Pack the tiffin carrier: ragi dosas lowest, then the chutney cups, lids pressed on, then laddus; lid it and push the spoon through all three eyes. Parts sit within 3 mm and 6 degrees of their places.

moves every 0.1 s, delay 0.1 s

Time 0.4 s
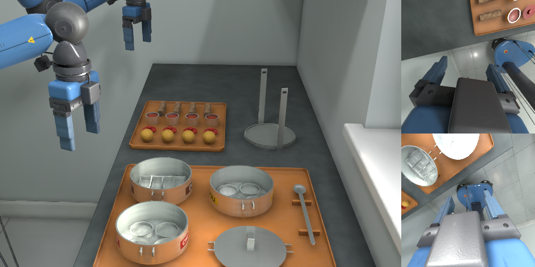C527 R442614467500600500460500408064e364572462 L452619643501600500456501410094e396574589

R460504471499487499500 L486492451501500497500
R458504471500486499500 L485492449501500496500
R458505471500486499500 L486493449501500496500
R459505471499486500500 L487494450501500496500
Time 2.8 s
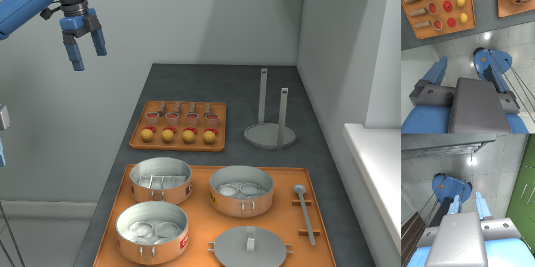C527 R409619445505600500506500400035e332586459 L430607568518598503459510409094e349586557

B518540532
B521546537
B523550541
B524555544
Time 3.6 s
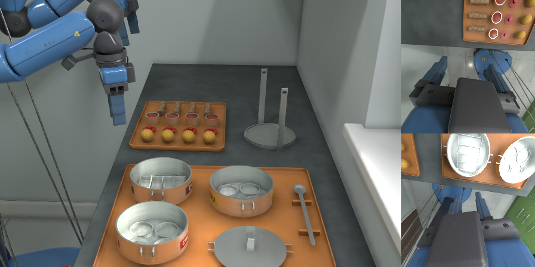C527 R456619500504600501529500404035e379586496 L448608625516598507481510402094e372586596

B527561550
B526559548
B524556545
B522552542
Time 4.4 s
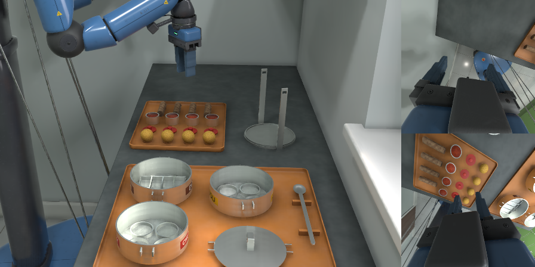C527 R493619579504600501555499416035e419586550 L451609697514599510510509401094e386586644

B509518515
B505510508
hold
hold
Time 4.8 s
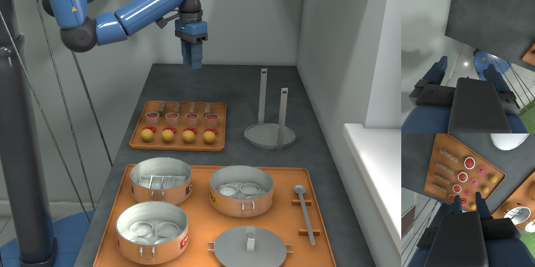C527 R497619591504600501558499419035e424586561 L450609706513599511514509401094e387586653

R496502486500498500500 B500500500
R492505474500495500500
R487509466500491500500
R483512460500488500500
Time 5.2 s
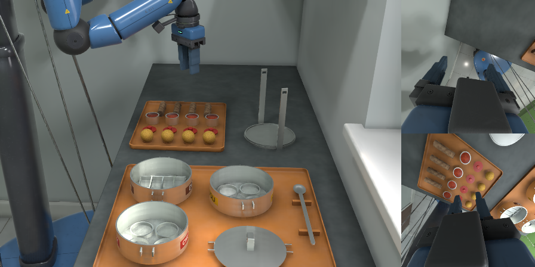C527 R494620582504600502563499422035e421587559 L449608705513598511514509401094e387586653

R481514455499487501500
R481515453499486501500
R481515452499486500500
R481515452499486500500
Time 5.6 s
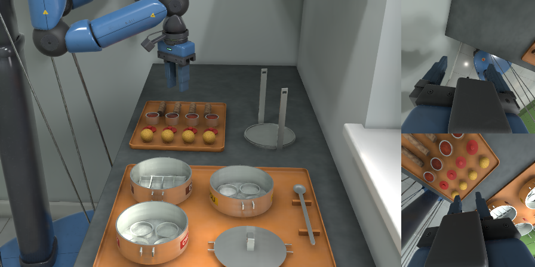C527 R486627563502600503577500437035e409587556 L449608706513599511514509401094e387586654

R481515454499486501500
R481514454499485501500
R481514454498485500500
R481515453498486500500
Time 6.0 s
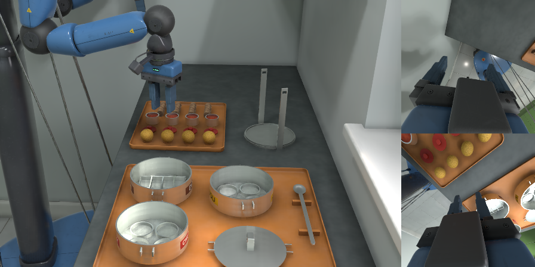C527 R477633542501600503589500455035e400587559 L449608706513599511514509401094e387586653

R481515452499486500500
R481515452499486501500
R482515452498486501500
R482514453498486500500
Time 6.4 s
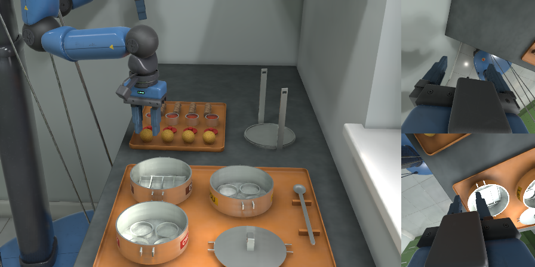C527 R468640522500600502597500475035e400586563 L449608706513598511514509401094e387586653

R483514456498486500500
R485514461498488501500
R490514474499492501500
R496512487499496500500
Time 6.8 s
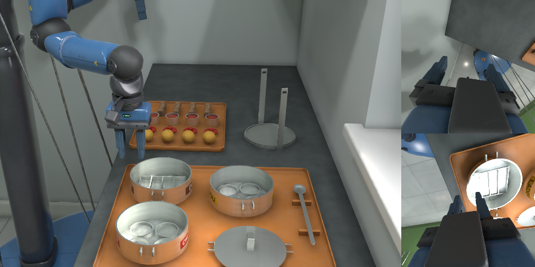C527 R461646504500600501600500494035e406587563 L449608706513599511514509401094e387586653

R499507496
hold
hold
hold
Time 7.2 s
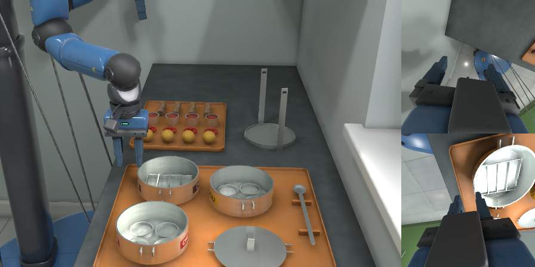C527 R461649502500600500600500496035e407587562 L449608706513599511514509401094e387586653

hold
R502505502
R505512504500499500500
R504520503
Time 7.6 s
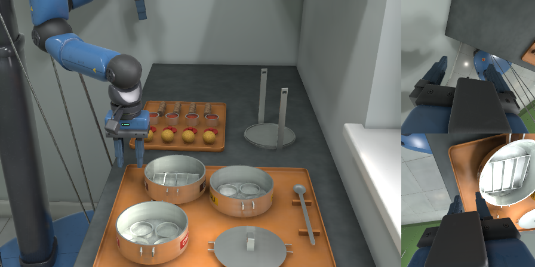C527 R461650503500600500600500497035e407587562 L449608706513598511514509401094e387586653

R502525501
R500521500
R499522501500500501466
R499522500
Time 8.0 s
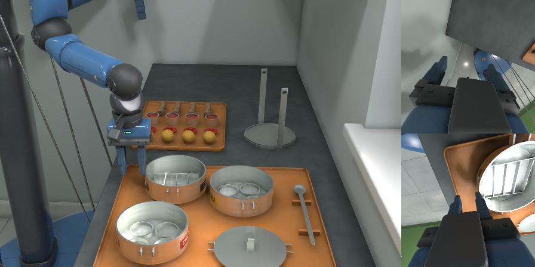C527 R462655503503600499600497497035e408587561 L449608707514598511514509401094e387586653

hold
hold
hold
hold
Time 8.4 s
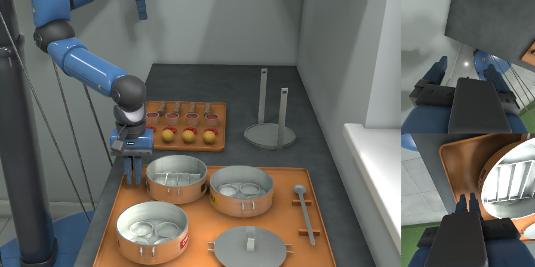C527 R463661503499600500600501497004e408587561 L450608705513599511514510401094e387586653

hold
R499499501
hold
hold
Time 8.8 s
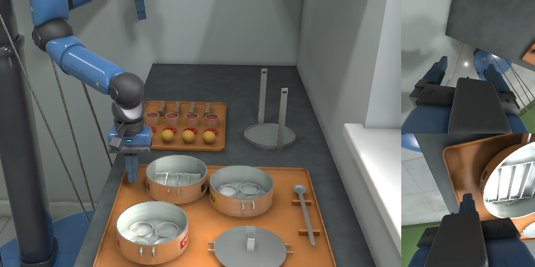C527 R462660504500600500600500497000e408587561 L449608706513598511514509401094e387586654

hold
hold
hold
R499499501
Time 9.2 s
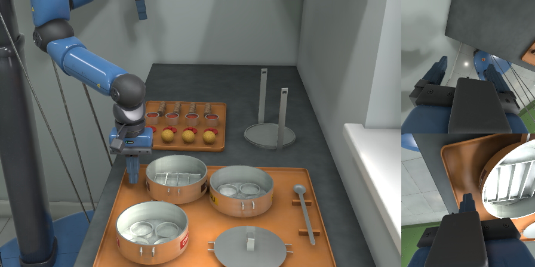C527 R462661503500600500600500497000e408587561 L450608705513599511514509401094e387586653

R499499501
hold
hold
R500493500
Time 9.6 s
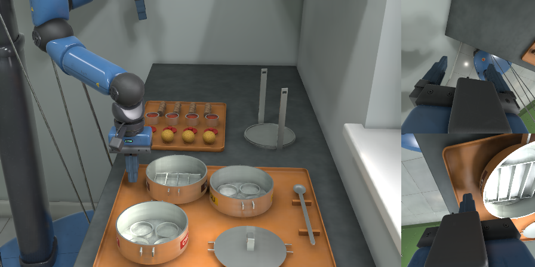C527 R462660504500600500600500497000e408587561 L449608706513599511514509401094e387586653

R500483500
R500471500
R503463501500501500535
R514474505
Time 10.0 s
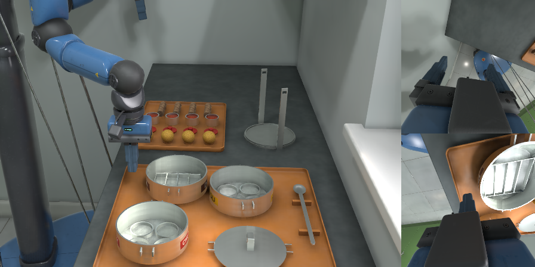C527 R462651504500600500600500497000e407587562 L449608706513598511514509401094e387586653

R523490508
R519503506501501500500
R509509503
R503506501500500500500
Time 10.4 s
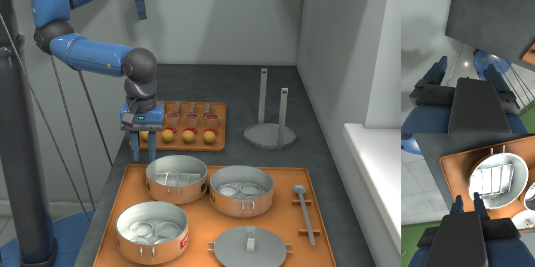C527 R469648506500600500600500496034e409587559 L450608706513599511514509401094e387586653

hold
hold
hold
hold
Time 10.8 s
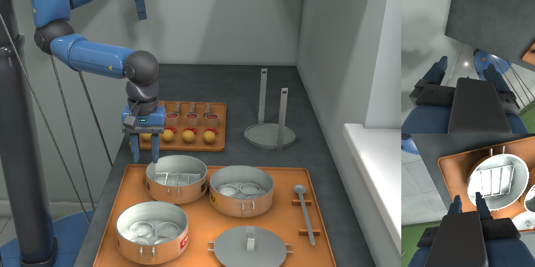C527 R470648506500600500600500496035e410587559 L449608706513598511514509401094e387586653

hold
hold
R500500500
R501501500
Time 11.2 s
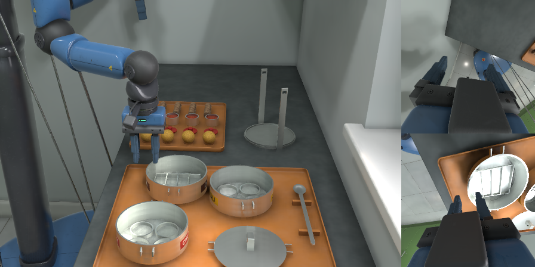C527 R470649506500600500600500496035e409587559 L450608706513599511514509401094e387586653

hold
hold
hold
R500506499
R501513499
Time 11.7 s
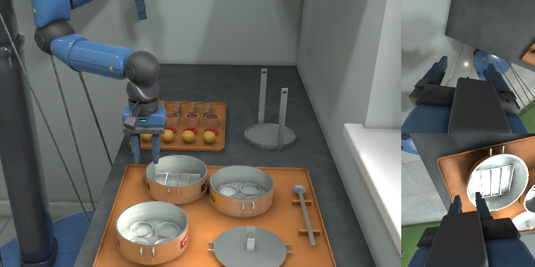C527 R470649506500600500600500496035e410587558 L449608706513599511514509401094e387586653

R501521499
R500525500
R500520500
R500512500
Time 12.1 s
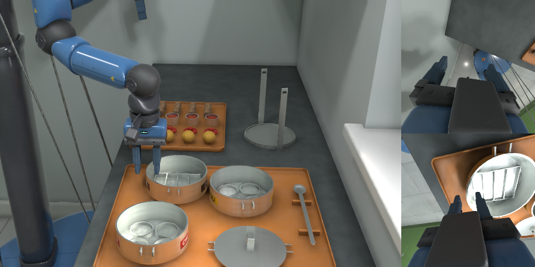C527 R470657506500600500600500496035e411587558 L449608706513599511514509401094e387586653

R500506501
hold
hold
R499499500500501500465
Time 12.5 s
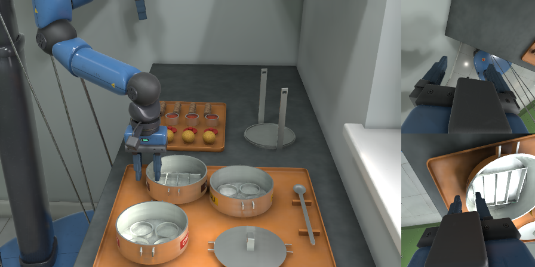C527 R471661506500600500600500496035e411587557 L449608706513599511514509401094e387586653

hold
R500500500500500500500
hold
hold
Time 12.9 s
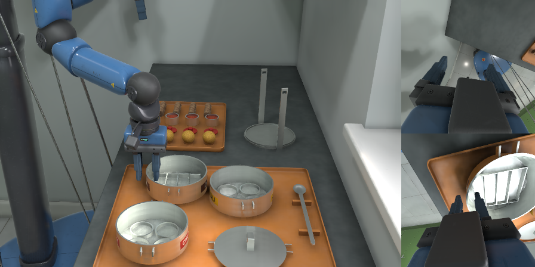C527 R470661506500600500600500495024e411587557 L449608706513599511514509401094e387586653

hold
hold
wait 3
R500491500
R501481501500499499500
